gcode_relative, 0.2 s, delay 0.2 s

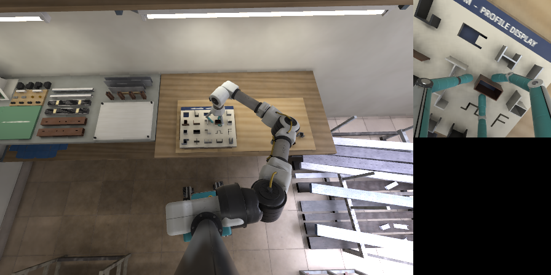R 549 -153 892, -1 0 -100, -11 -99 0, 40, tips 0 -27 199, 23 14 199, -23 13 200. Base. Camera 34 -16 1975, 36 -5 -93, -14 -99 0

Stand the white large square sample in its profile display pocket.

G91 G1 X-6.7 Y-10.8 Z14.6 A0.0 B0.0 C0.0 S41.8
M100 (thumb) 0.0 -2.0 0.0
M100 (index) 0.9 0.2 0.0
M100 (middle) -1.2 0.3 0.0
